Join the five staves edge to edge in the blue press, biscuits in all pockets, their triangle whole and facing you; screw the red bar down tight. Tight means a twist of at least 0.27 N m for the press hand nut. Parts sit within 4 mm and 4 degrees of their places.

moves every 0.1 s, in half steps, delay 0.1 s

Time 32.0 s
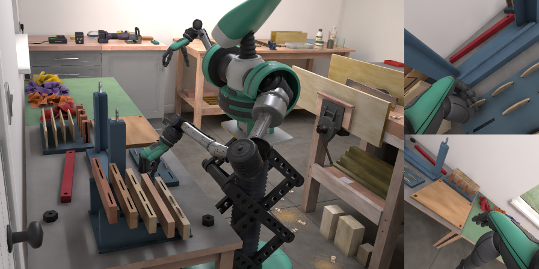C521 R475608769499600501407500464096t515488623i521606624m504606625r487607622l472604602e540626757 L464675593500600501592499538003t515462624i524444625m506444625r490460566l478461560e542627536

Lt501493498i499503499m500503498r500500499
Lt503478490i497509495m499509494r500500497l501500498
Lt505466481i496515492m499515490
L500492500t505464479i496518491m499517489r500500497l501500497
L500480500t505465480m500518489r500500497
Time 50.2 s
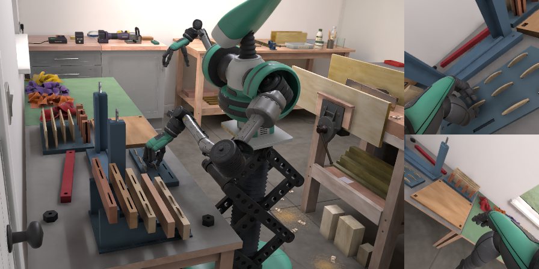C521 R475608769499600501407500464096t515488623i521606624m504606625r487607622l472604602e540626757 L466675615500600500592499538012t515466624i524439625m506440625r490460566l479461559e530634549

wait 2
Lt500496500i500504500m500505500
hold
Lt500496500i500504500m500505500
Lt499496500i500504500m500505500
Li500504500m500505500
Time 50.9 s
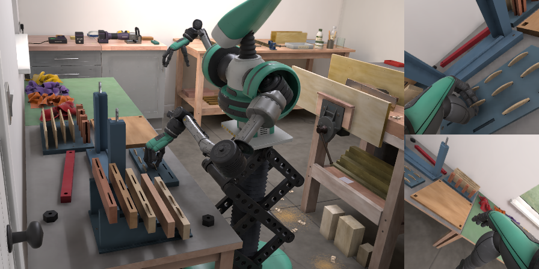C521 R475608769499600501407500464096t515488623i521606624m504606625r487607622l472604602e540626757 L466675615500600500592500538004t516463624i524443625m506444625r490460566l479461559e530634549

Lt500501500i500504500m500500499
Lt500499499i500501500m500502499
Lt502484494i498505497m500508496r500500499l500500499
Lt503470487i497511495m499514493r500500497l501500497
Lt505462479i496517491m498518489
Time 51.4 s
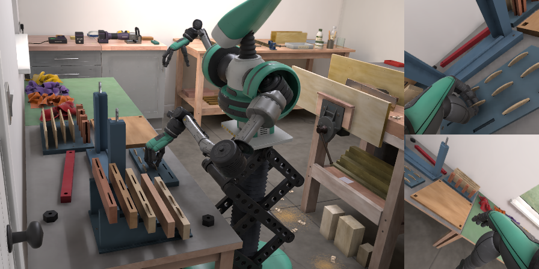C521 R475608769499600501407500464096t515488623i521606624m504606625r487607622l472604602e540626757 L466675615500600500592500538000t515462624i524447625m506447625r490460566l479461559e530634549

L500490500t505464480i496517492r500500497l501499497
L500474500r500500497
L502456490m498519489r500500497l500500498
L504444471i493514493r500500497l500500498
L506438442499500503500e518466454
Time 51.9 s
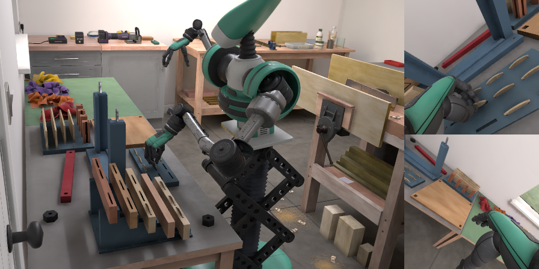C521 R475608769499600501407500464096t515488623i521606624m504606625r487607622l472604602e540626757 L466670614500600500593500538000t516460624i527449624m507447626r490460561l479460555e530633548

L509434419r500499497l500499498e535456438
L509438401499500503500
L510444394499502503500
L510450389497502503500i495516492r499499499l500499499
L510456388
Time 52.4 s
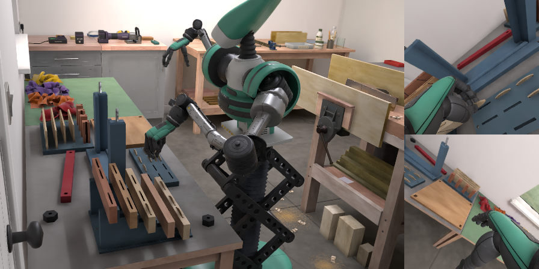C521 R475608769499600501407500464096t515488623i521606624m504606625r487607622l472604602e540626757 L468655594498600500593502538000t515460624i525448625m506447626r491459557l479459552e540623534

L507462387499500503500e585442450
L503468384499500503500i499519491m499517489r500499499l500500499e588438457
L503472382497500503500
L502478380497500503500
L500486381
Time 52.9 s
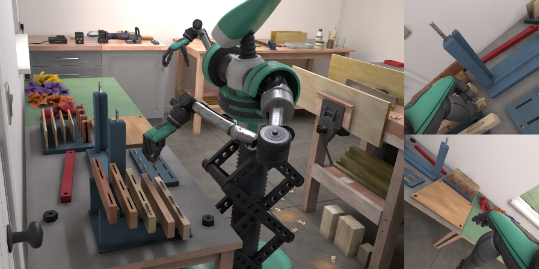C521 R475608769499600501407500464096t515488623i521606624m504606625r487607622l472604602e540626757 L469646563495600498593505537000t516460624i525447625m506448625r490458556l478459551e565607521

L497490380500500504500t504465481i494517492r500499500
L497494380
L497498378499500503500
L495500384497498503500t504464480i492513493m499519488
L493506391
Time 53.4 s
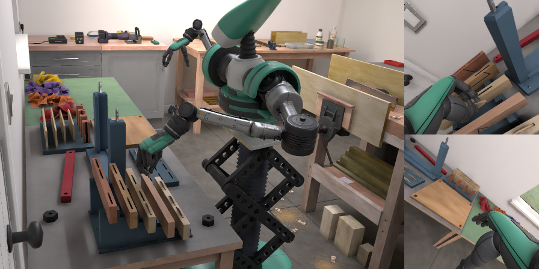C521 R475608769499600501407500464096t515488623i521606624m504606625r487607622l472604602e540626757 L469644536493600498593507536000t516460624i528450624m506447626r490457556l478459551e576599520

L495512414499500503500
L498516444i497517492m499518489
L500514471t505466481i497519491
L499508489
hold
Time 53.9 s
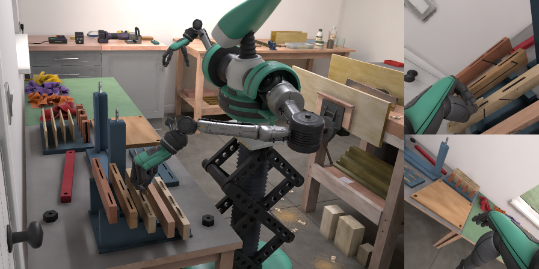C521 R475608769499600501407500464096t515488623i521606624m504606625r487607622l472604602e540626757 L468647517492600497593509536000t515459624i519445625m506449625r490457556l478459551e579598520

hold
hold
L500502500497508503500
L502504499494514507500
L501508497496512506500
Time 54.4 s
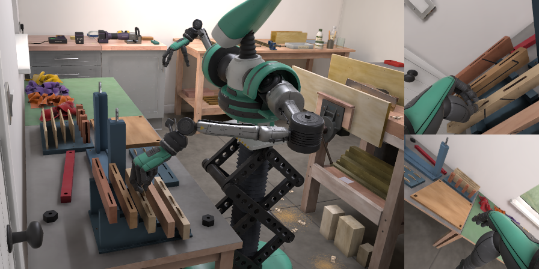C521 R475608769499600501407500464096t515488623i521606624m504606625r487607622l472604602e540626757 L467647517491600496593510535000t516460624i525447625m506448625r490457556l478459551e579598520

L497508499499506503500t502465480i494517491
L497510499
L500512500
L500512500
L499510498
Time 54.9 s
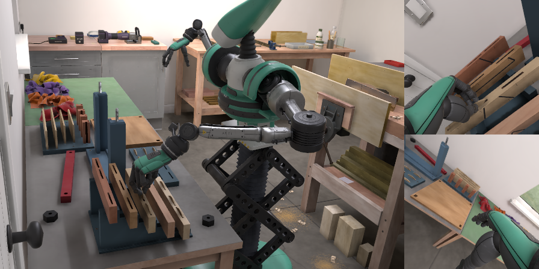C521 R475608769499600501407500464096t515488623i521606624m504606625r487607622l472604602e540626757 L467650516488599495595513529000t516460624i525447625m506448625r490457556l478459551e581597520

L499508498
hold
hold
hold
hold
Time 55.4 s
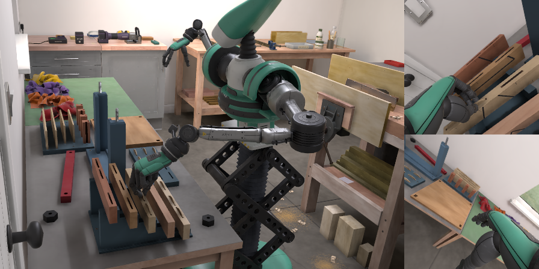C521 R475608769499600501407500464096t515488623i521606624m504606625r487607622l472604602e540626757 L467651516488599495595513529000t516460624i525447625m506448625r490457556l478459551e581598520

hold
L500500500t501476489i496512495m499512494
Lt500494498i499503499m500503499
L498498501t500501500i500499500m500499500
L499496503t500501500i500499500
L501488502t500501499i500498499m499498499
L501480502t499497500i498501500m499503499r500503510l501502509
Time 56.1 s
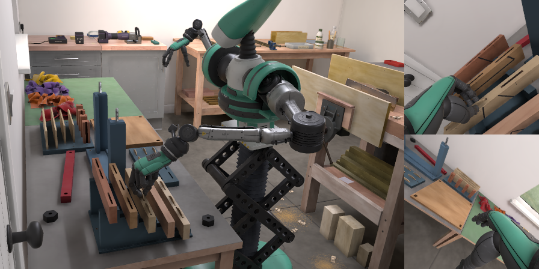C521 R475608769499600501407500464096t515488623i521606624m504606625r487607622l472604602e540626757 L467650517489599495595512529002t516462624i525445625m507446626r490457556l478459551e580598520

L500480500t500489497i498505499m499507497r500502508l501502507
Lt501483494i498509497m500510496r500501503l501501503
L500504500t502483493i498509497m500508496r500500497l500500498
L500514500r500500497l501500498
L502518499t501486494i498507497r500500497l501499498
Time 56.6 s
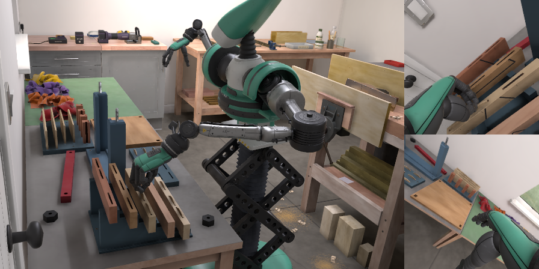C521 R475608769499600501407500464096t515488623i521606624m504606625r487607622l472604602e540626757 L467648517488599495595513529000t516456622i523448625m507451624r490460561l479461556e581597520

L502516499m499507497r500500497l501499498
L502516499t501490496i499506498m499505498l500500498
L502518499t500495498i499503499m499502499r500499498l500499498
Lt500499500i499501500m500501501r500498500l500499500
Lm500500501r500499501l500500501
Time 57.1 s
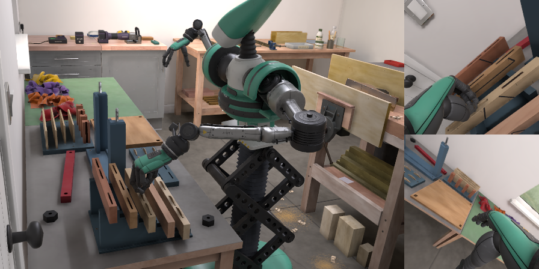C521 R475608769499600501407500464096t515488623i521606624m504606625r487607622l472604602e540626757 L467649517487599495595514529000t516456623i523447625m506452623r490459558l479459553e581597520

Lt500497499i499503499r499500502l500501502
Lt500495498m500501500
Lt500494498i500504498
L502512499t500496499i500503499m500500501
L501502502500500500500t499502500i500499499m500495501r500500502l501500502
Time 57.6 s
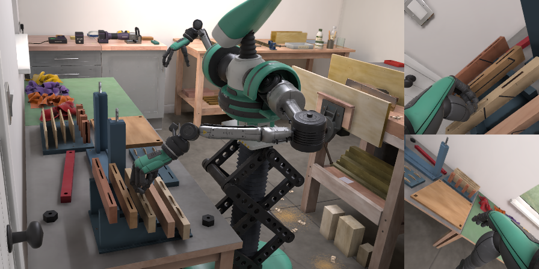C521 R475608769499600501407500464096t515488623i521606624m504606625r487607622l472604602e540626757 L467649517487599495595514529000t516456623i524447625m506452623r490459560l478460555e581597520

L500490504t499509501i500494500m500490502l500501504
L498474505t499510501i500493500m500489502r500500502l500501504
L498464523i500494501r500500502
L499468555500498500500r500500502l501500502
L496482588501498497500r500500502
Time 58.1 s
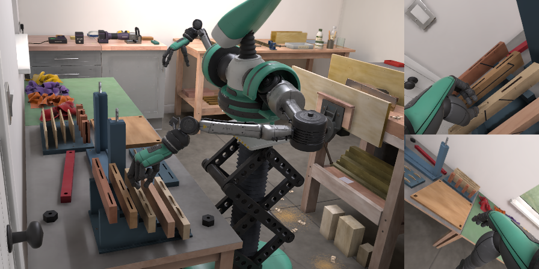C521 R475608769499600501407500464096t515488623i521606624m504606625r487607622l472604602e540626757 L467644520487599495595514529011t515466624i524440625m506440625r490459563l478461559e581596520

L493498609r500500502e466518498
L490510617502498495500
L489520620r500501501
L489526620502498495500
L491532619502498495500
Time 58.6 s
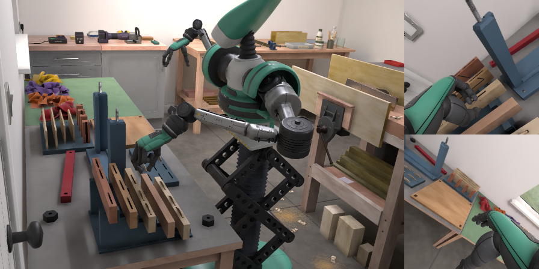C521 R475608769499600501407500464096t515488623i521606624m504606625r487607622l472604602e540626757 L465645547490599495594511531012t515466624i523439625m506440625r490459566l479461560e573602520

L489534615502498495500
L487536614502498495500
L484538613502496495500e413556536
L484542613502496495500
L483544611502496495500
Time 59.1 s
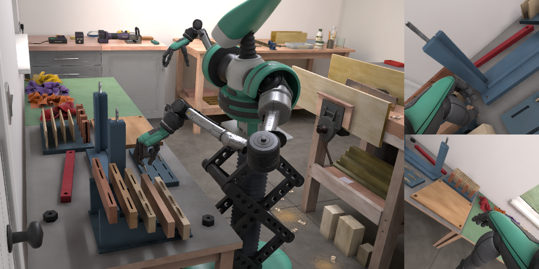C521 R475608769499600501407500464096t515488623i521606624m504606625r487607622l472604602e540626757 L463654576494600497594506534012t515466624i523439625m506440625r490460566l479461560e553617526

L483548611504498494500
L482548608504498494500
L481550606504496494500e432540571
L484546593e444532565
L487542572503498497500e461524553
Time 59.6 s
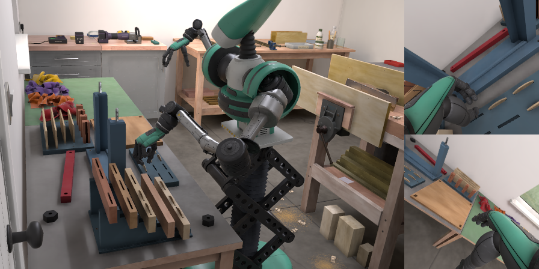C521 R475608769499600501407500464096t515488623i521606624m504606625r487607622l472604602e540626757 L458666603500600499593501537012t515466624i523439625m506440625r490460566l479461560e534630542

L492538544
L495534518
L499528503
hold
hold
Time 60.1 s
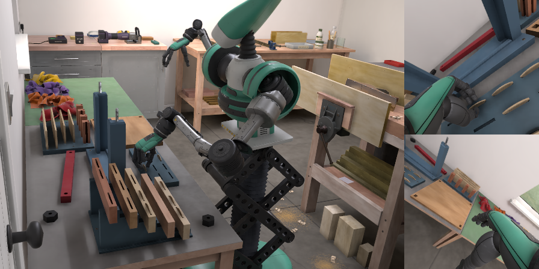C521 R475608769499600501407500464096t515488623i521606624m504606625r487607622l472604602e540626757 L457675611501600500593499538012t515466624i523439625m506440625r490460566l479461560e529634550

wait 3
L501500502500498500500
Lt500499500i500503500m500502500
L501502502t500497500i500505500m500505500
Li500505500
Lt500497501i500506500m500505500
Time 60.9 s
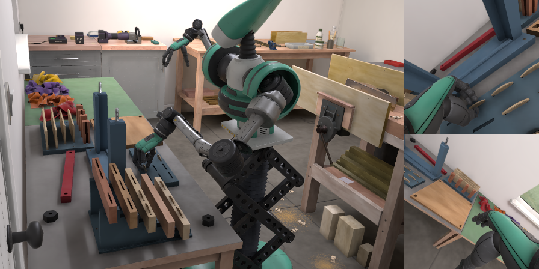C521 R475608769499600501407500464096t515488623i521606624m504606625r487607622l472604602e540626757 L457675611501600500592499538009t515465624i524442626m506442625r490460566l479461560e529634550

Lt500497501i500506500m500505500
Lt500496500m500505500
Lt500493497i499504498m500502498l500500499
Lt502478491i497510495m500508495r500500498l500500498
Lt504466482i496516491m499514490r500500497l501500497
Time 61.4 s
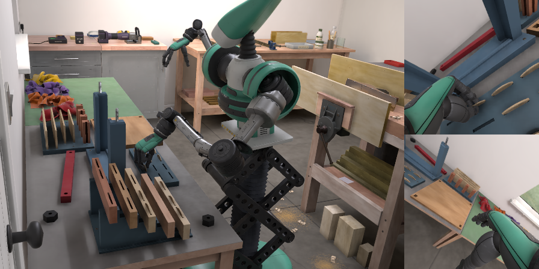C521 R475608769499600501407500464096t515488623i521606624m504606625r487607622l472604602e540626757 L457675611501600500592499538001t515463625i524448626m506447626r490460566l479461560e529634550

Lt505464480i495519491m498517490r500500497
L500496500i498520490r500500497l501499497
L502484499t506466481r500500497
L501470497l500500498
L506460484m497517490r500499497l500500498
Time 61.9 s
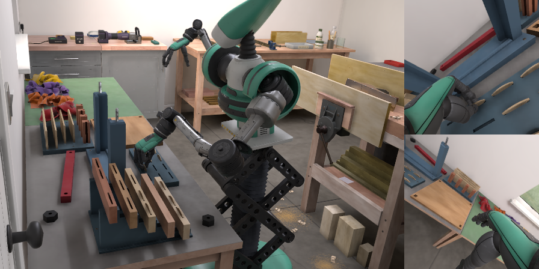C521 R475608769499600501407500464096t515488623i521606624m504606625r487607622l472604602e540626757 L457674611501600500592499538000t515460623i522447625m507447625r490460561l479460555e529634550

L511452466499500503500
L516444444497498503500r500499497l500499498e521472455
L519436427497498503500e531464444
L519432416
L516432411497500503500r500499499l500499498
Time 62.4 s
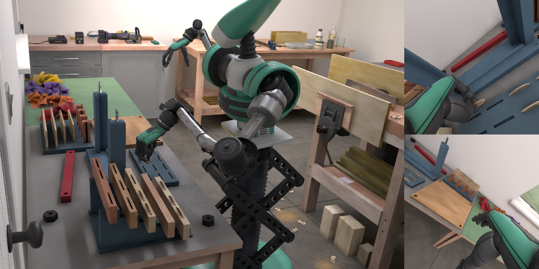C521 R475608769499600501407500464096t515488623i521606624m504606625r487607622l472604602e540626757 L460662601498600499592502539000t515460623i522447625m507447624r490459557l478460553e532629542

L513436408497500503500
L509440405497500503500
L505444401497500503500r499499499
L499450399498500505500e561450456
L494458397
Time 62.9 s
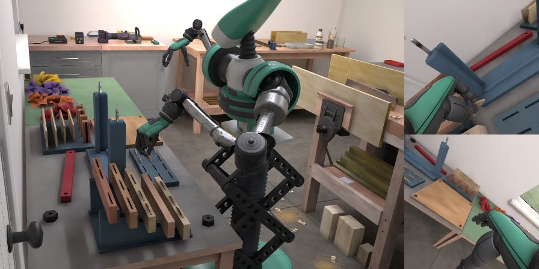C521 R475608769499600501407500464096t515488623i521606624m504606625r487607622l472604602e540626757 L462646578495600497592505539000t515460623i522447625m507447624r490458556l478459551e546619529

L491466394500500504500
L487478391498502505500
L484492393498502505500
L484516408
L488536431499500503500
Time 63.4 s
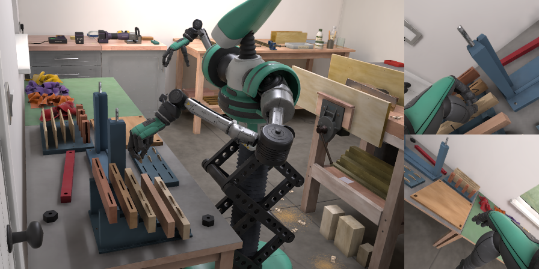C521 R475608769499600501407500464096t515488623i521606624m504606625r487607622l472604602e540626757 L459639551492600496592509538000t515460623i522447625m507447624r489457556l478459551e560609522

L491542462
L498536486
L499520498
hold
hold
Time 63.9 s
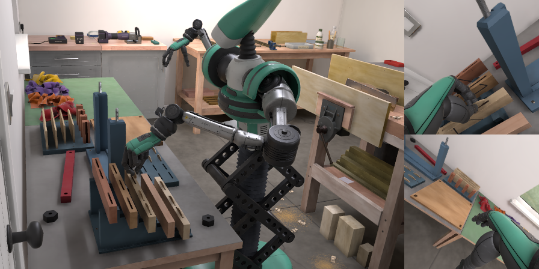C521 R475608769499600501407500464096t515488623i521606624m504606625r487607622l472604602e540626757 L458647542491599496592510538000t515460623i522447625m507447624r489457556l478459551e564610522

hold
L498502501500502500500
L498506501501504497500
L497510499
L497510499
L497510499
